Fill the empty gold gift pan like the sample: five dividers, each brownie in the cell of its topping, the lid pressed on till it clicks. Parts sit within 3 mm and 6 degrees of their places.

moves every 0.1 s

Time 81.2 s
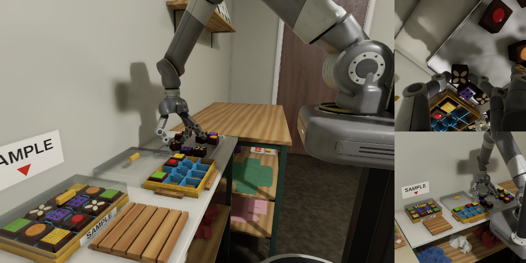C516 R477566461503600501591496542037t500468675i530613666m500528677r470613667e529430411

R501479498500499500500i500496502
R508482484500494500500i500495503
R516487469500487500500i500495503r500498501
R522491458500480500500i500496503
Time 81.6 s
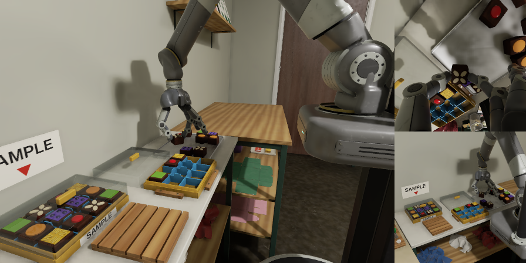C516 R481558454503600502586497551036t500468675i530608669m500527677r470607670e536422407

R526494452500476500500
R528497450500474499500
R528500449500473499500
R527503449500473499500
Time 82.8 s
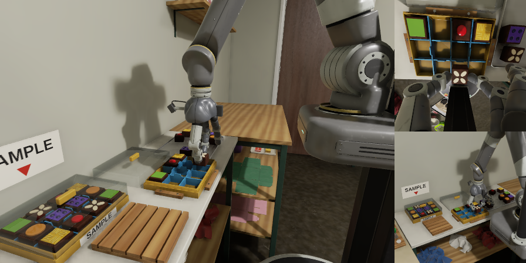C516 R502561413501600504531496595035t500469675i530605671m500527677r470606670e554410393

hold
R500504500
R501509500500499500500
R501515500
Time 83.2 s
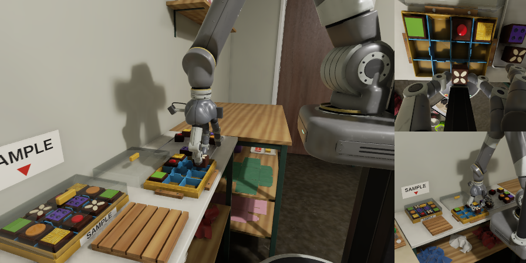C516 R502563413501600503530496595035t500469675i530605671m500527677r470606670e552410394

R500517500
R500511500
hold
hold
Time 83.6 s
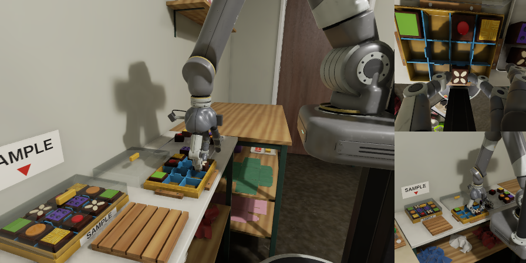C516 R502568413501600503530496595034t500469675i530605671m500527677r470606670e548413394

hold
R499501500t500502500m500497500
Rt500501500m500499500
R500501500t500499500m500501500
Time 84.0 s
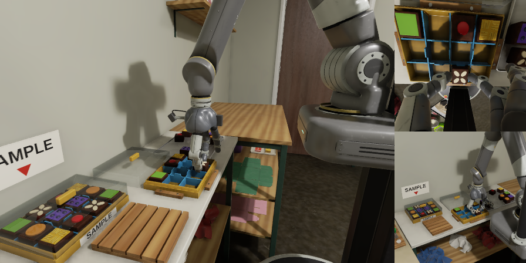C516 R502568413501600503530496595035t500469675i530605671m500527678r470606670e548413394

Rt500498500m500502500
Rt500496500m500503500
R500498500t500495500m500504500
R500492500t500494500i500509494m500507500r500509494
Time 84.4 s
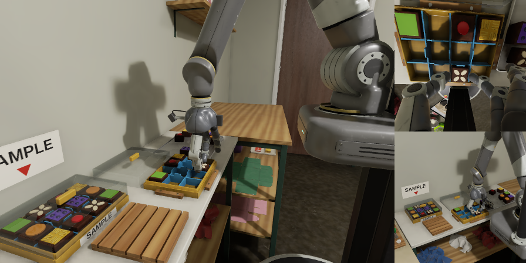C516 R502568413501600503530496595041t500466676i530605671m500531678r470606670e548413394

R500486503i500513492r500513491
R497486521i500515489r500513491e509496512
R492490542500499500500i500511492m500502500r500510493
R490494555i500507494r500507495
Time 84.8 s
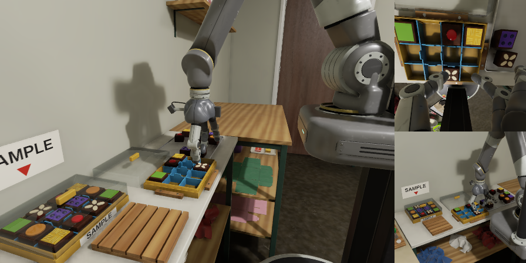C516 R501562422501600504530496595051t500462676i530620661m500536678r470620661e551411399

R490495559500498500500
R489496561500498500500r500502498
R489498562500498500500i500504497
R489500562501498500500i500503497
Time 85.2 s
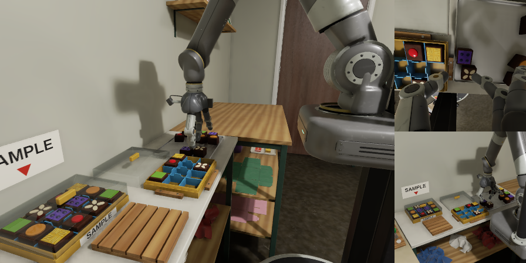C516 R497561446501600503527497596052t500462676i530621661m500537678r470623659e548415411

R489500562501498500500i500503497r500503497
R489500561500498500500
R489501562501498501500
R490502561501498501500
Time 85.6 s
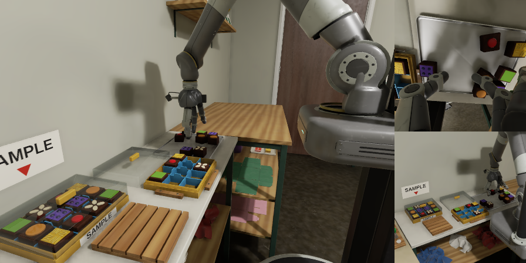C516 R492561477501600503523497597052t500461676i530624657m500537678r470623659e543423425

R490503561
R489505561501498500500
R489506559
R491507550501499501500
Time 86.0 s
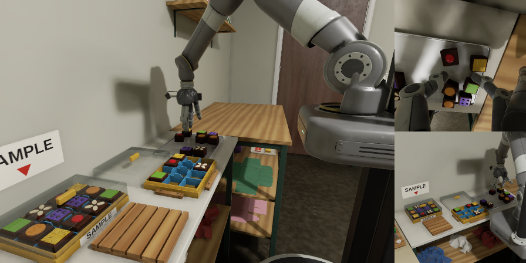C516 R488563504501600503521497598052t500461676i530624657m500537678r470623659e538436440

R494508538
R496505520
R498501506
hold
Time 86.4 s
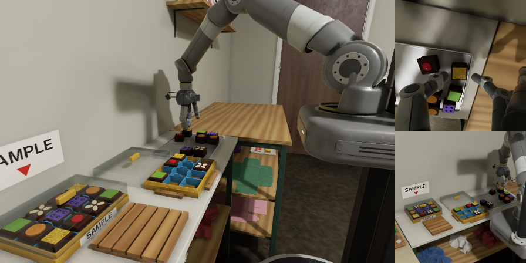C516 R487565515501600503520497598052t500461676i530624657m500537678r470623659e537443446

hold
R500507499t500504500m500496500r500502498
R500512498m500495500
R500512499t500504500
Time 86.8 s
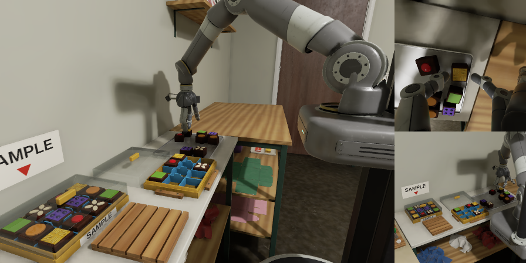C516 R487568514500600503520496598047t500464676i530624657m500534678r470622660e536444446

R500507500t500504500m500495500
R501504500t500504500m500495500
Rt500504500
Rt500500501m500499500
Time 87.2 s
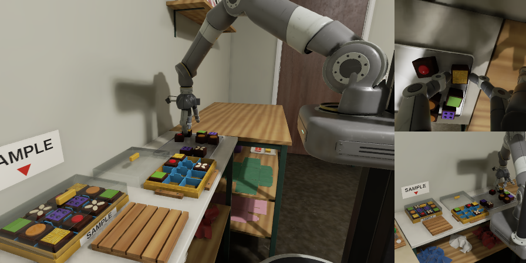C516 R487570514500600504521496598039t500467676i530624657m500530678r470622660e536445447

R500500499t500502500i500498502m500495499r500501499
R500499500t500503499i500493506r500498502
R500497500t500505499m500493499r500496503
R500491500i500492506r500496504
R500485500i500492506r500496503
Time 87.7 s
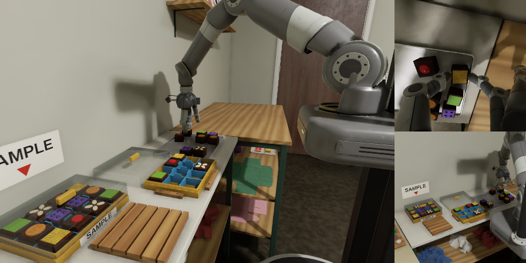C516 R487568514500600504520496598037t500468676i530617663m500528678r470618663e536444446

R500480500i500492506r500495503e507491498
R500478496i500492505r500497502
R502483478
R503488456
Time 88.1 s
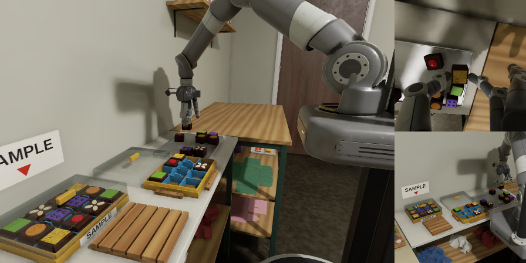C516 R487560510500600504521496598035t500469676i530608670m500527678r470610669e539437443

R504492441500501499500t500504499i500498501m500494498
R505495436500502499500
R506497434499502500500
R507497433499502500500
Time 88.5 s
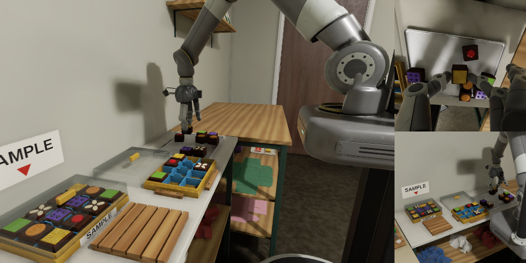C516 R488558486500600504522496597034t500469676i530606670m500527678r470610669e542424427

R506498433
R505499434499502499500
R505499434499502499500
R506500433499502499500
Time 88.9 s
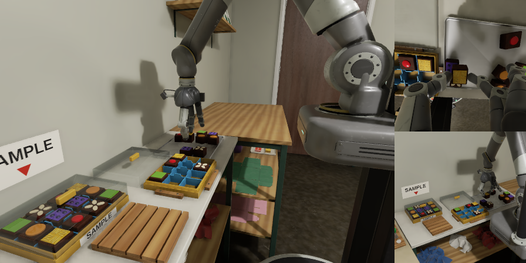C516 R490557453500600504526496597034t500469676i530606670m500526678r470610669e546416411

R506501433
R506501434500502500500
R506502434
R506503434499501500500
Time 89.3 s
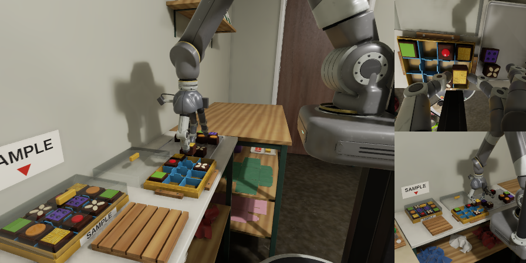C516 R493557423500600504528496596034t500469676i530606670m500526678r470610669e551412397

R505504434499502499500
R505505436e503498479
R505506445499501500500e500500483
R504507458e499501485
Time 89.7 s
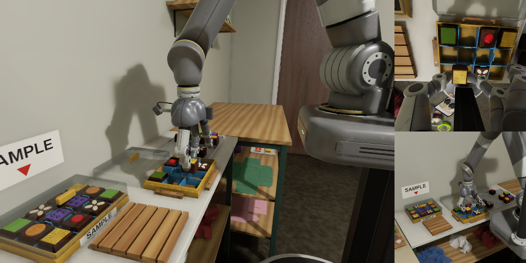C516 R494560395501600504531496595034t500469676i530606670m500526678r470610669e552411387

R502504477e498501492
R501501493e499500499
Re500500502
hold
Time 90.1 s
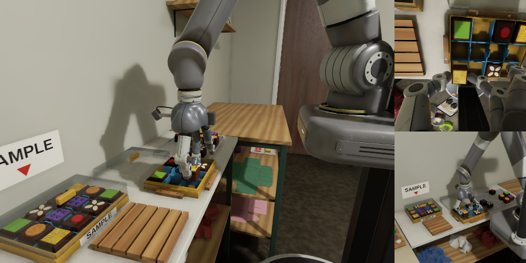C516 R495561389501600503531496595034t500469676i530606670m500526677r470610669e551411385

hold
hold
hold
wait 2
R499504501
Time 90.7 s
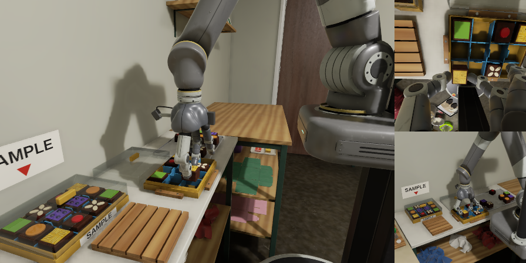C516 R495561389501600503531497595034t500469676i530606670m500526677r470610669e551411385

R499509501
R499514501
R500517500
R500511500
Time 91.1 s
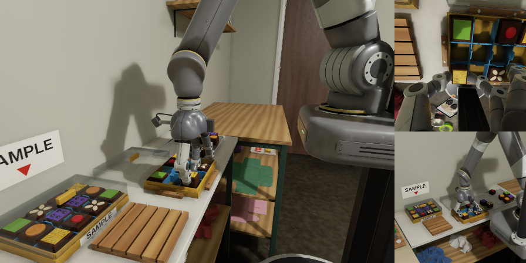C516 R494567389501600503531497595034t500469676i530606670m500526677r470610669e546414385

hold
hold
hold
R500500500
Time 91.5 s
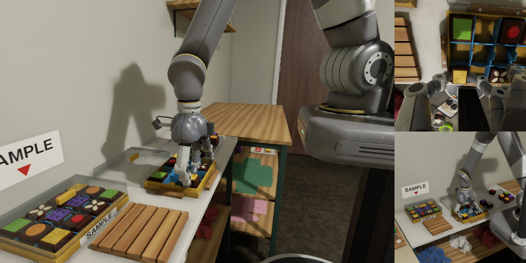C516 R494567389501600503531497595034t500469676i530606670m500526677r470610669e546414385

Rt500502500m500498500r500502499
R501501500t500499500m500499500r500501500
R501502499t500498500m500502500
Rt500497500m500503500
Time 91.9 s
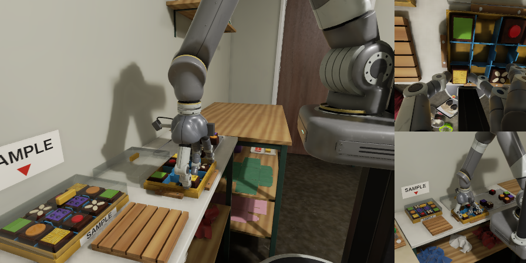C516 R495568389501600503531497595036t500468676i530606670m500527678r470610669e545414385

R500500500t500496500m500504500
R500499501t500493500i500505497m500508500r500505497
R500495500t500495500i500512492r500508494
R500488500i500513491r500511491
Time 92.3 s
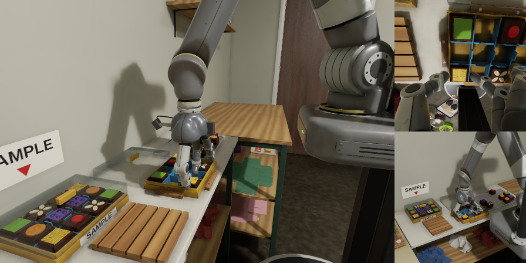C516 R495566389501600503531497595050t500462676i530613666m500535678r470614666e546414385

R498486512500499500500i500512491r500510492
R494488534500498500500t500499500i500508494m500501500r500508493
R491492552500497500500i500505496m500501500
R490494561500496500500i500503498r500502498
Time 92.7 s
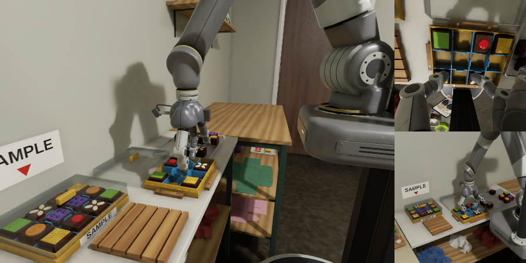C516 R492562406501600503527497596052t500461676i530624658m500536678r470621660e549412391

R489496564500495500500r500504496
R489497565500495500500
R489499565501495500500i500501499
R489500564501495500500
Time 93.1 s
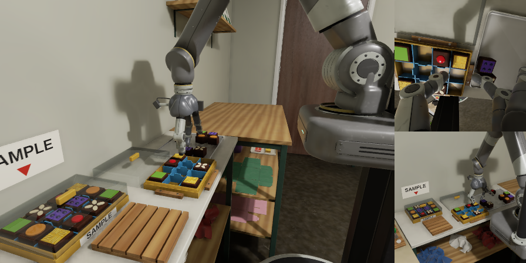C516 R488561435501600503519497598052t500461676i530624657m500537678r470622660e545415404

R489500564501495500500
R489500564501495500500r500503497e491514534
R489501564500495500500e492516535
R489503564500495501500e491519534
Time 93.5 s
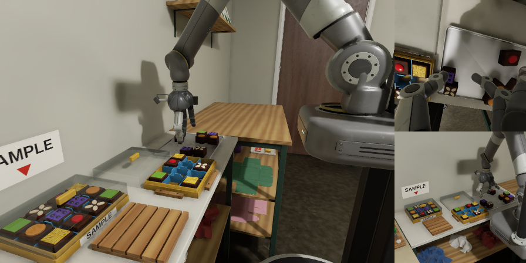C516 R484561460501600503512497599052t500461676i530624657m500537678r470621660e541422419

R489504564501495501500e491521534
R489505563501496500500r500503497
R490507557501497500500
R492508547501497501500
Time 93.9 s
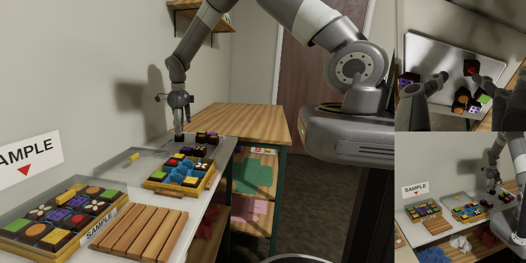C516 R480564491501600503505497600052t500461676i530624657m500537678r470620661e537433434

R495506531r500503497
R498503513
Rr500503497
Rr500503497
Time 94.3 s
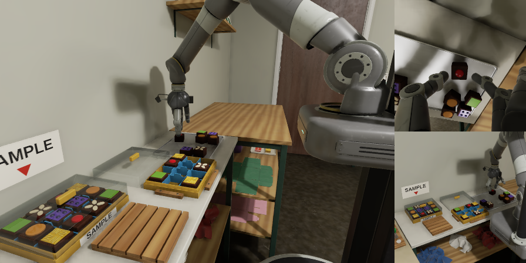C516 R479565496500600504504496600052t500461676i530625657m500537678r470618663e536437439

R500499499500500500500r500506494
hold
R500500500
R500504500t500505500m500495500
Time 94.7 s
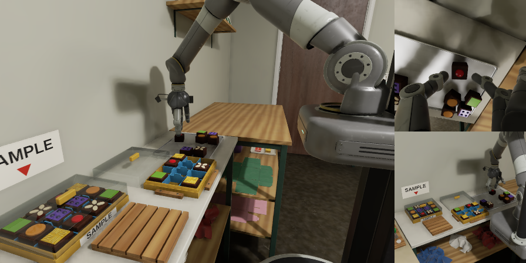C516 R479565496500600503504497600052t500461676i530625657m500537678r470619662e536437439

R500510500
R500512500t500505500
R500509500t500505500m500495500
R500505500t500505500m500495500
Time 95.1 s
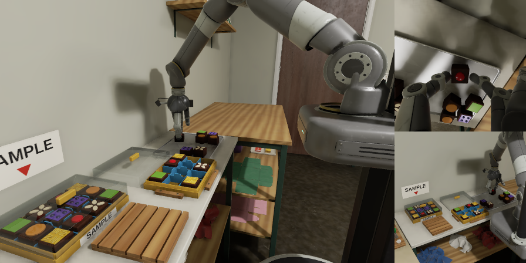C516 R479569496500600503504497600040t500467676i530625657m500531678r470619662e535439440

Rt500505500
Rt500501500m500498500
Rt500503499i500496504m500494499r500502498
R500500500i500493506m500494498r500499500
R500499500t500504499i500493506m500493498r500498502
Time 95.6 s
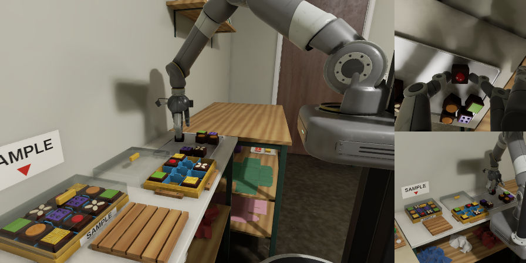C516 R479570496500600504504496600037t500469676i530621660m500529678r470617664e535439440

R500494500t500504499i500493506r500499501
R500488500i500494505
R500483500i500496503m500495499r500500499
R500479500
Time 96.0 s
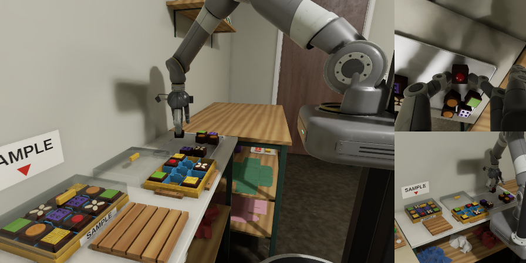C516 R479565496500600504504496600036t500469676i530614666m500528678r470615666e536437439

R503480488500496500500t500504499r500499501
R507484467500489500500r500493504
R511490448500483500500
R514493438500478500500r500499500
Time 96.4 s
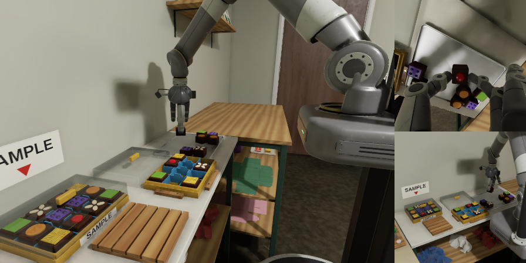C516 R481558483499600504489496599035t500470676i530610669m500528678r470607671e541427431

R516495435500475499500
R516497434500473499500
R515499434499471499500
R515500434499471499500
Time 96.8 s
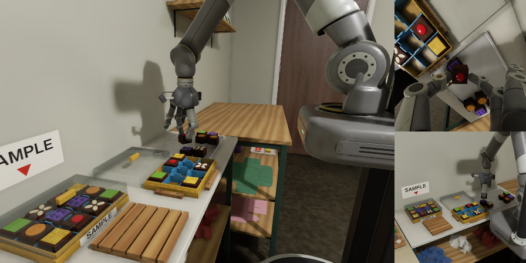C516 R488557450497600504444496583035t500470676i530610669m500528678r470607671e550416419

R515500434499471499500
R515501434499471499500
R515503434499473500500
R515505434499474500500
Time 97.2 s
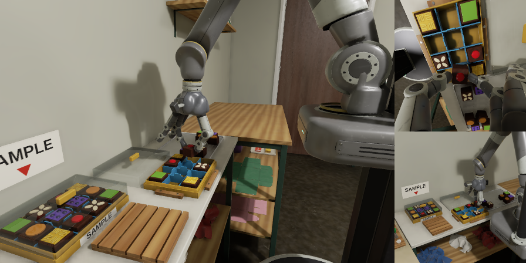C516 R494558420496600502414496551034t500470676i530610669m500528678r470607671e556411409

R514506440500478499500
R511508450500484499500
R507507467499490500500
R503503486
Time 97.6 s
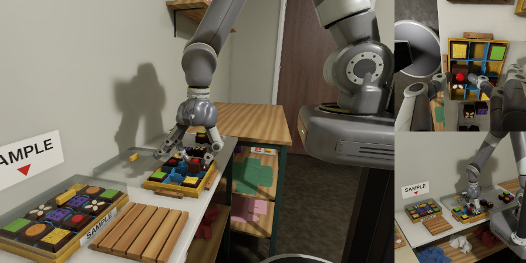C516 R498561401496600502405496531034t500470676i530610669m500527678r470607671e556409401

R501500499499499500500
R500500501
hold
hold
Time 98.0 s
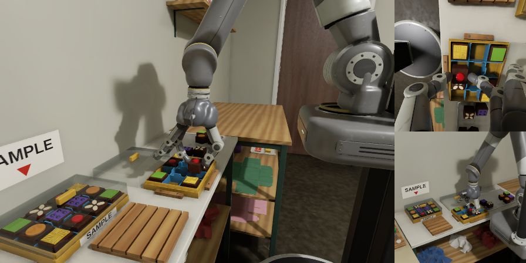C516 R498561401496600501405496530034t500470676i530610669m500527678r470607671e556409402

R500504501
R500509501e492504506
R500511500
R500511500
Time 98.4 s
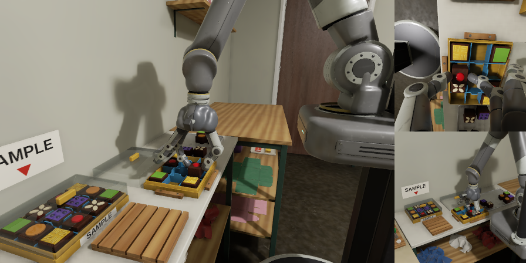C516 R498564401496600501405496531034t500470676i530610669m500527678r470607671e553411403

R501507500
hold
hold
hold
Ri500503498r500505496
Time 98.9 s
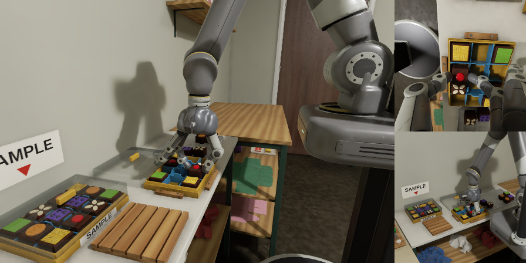C516 R498566401496600501405496531034t500470676i530610669m500527678r470607671e551412404

R500501500t500501500i500501499m500499500r500502499
Rt500499500i500499500m500501500r500501500
R499501500t500498500i500499501m500502500
Rt500496500i500498501m500503500
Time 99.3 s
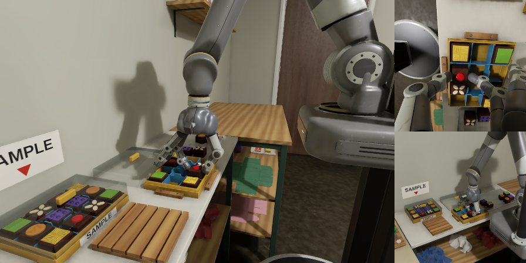C516 R498566401496600501405496531037t500469676i530610669m500529678r470607671e551412404

R500498500t500495500i500497502m500504500r500499501
R501492500t500493500i500507495m500507500r500508494
R501486503500499500500i500513491r500512491
R501486522500494500500i500512491r500511492
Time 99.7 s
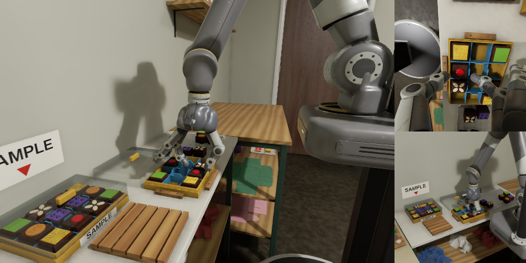C516 R498563401496600501405496530049t500463676i530615665m500535678r470613667e554410403

R502490544500487500500i500507494r500510491
R502494558500481500500i500505495r500507494
R502496563500478499500i500504496
R502497565500475499500i500505496
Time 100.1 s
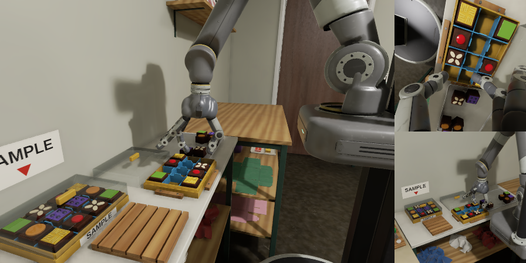C516 R500559424496600500400496504052t500461676i530619662m500536678r470621660e559410415

R503499566500474500500r500504496
R503500565500473500500
R503500564501472500500r500504497
R502501565501472500500r500505496
